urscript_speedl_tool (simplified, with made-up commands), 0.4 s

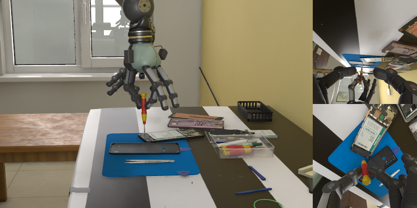R -30 250 1111, 6 99 -10, 82 -11 -57, 6, tips 0 -12 144, 23 78 145, 0 11 146, -23 78 145. L -33 263 1324, 4 71 -71, 100 0 5, 29, tips 0 24 129, 23 -102 129, 0 -23 131, -23 -103 129. Base. Camera 1051, 0 22 97, 100 0 0

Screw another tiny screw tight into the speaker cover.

right: speedl(in_tool([0.005, -0.004, 0.000, 0.10, -0.21, 2.12]), a=5)
right: rq_move(255)
right: set_thumb([0.000, 0.000, 0.000])
right: set_index([0.000, 0.000, 0.000])
right: set_middle([0.000, 0.000, 0.000])
right: set_ring([0.000, 0.000, 0.000])
left: speedl(in_tool([0.000, 0.000, 0.000, 0.00, 0.00, 0.00]), a=5)
left: rq_move(196)
left: set_thumb([0.000, 0.000, 0.000])
left: set_index([0.000, 0.000, 0.000])
left: set_middle([0.000, 0.000, 0.000])
left: set_ring([0.000, 0.000, 0.000])
set_base([0.000, 0.000, 0.000])
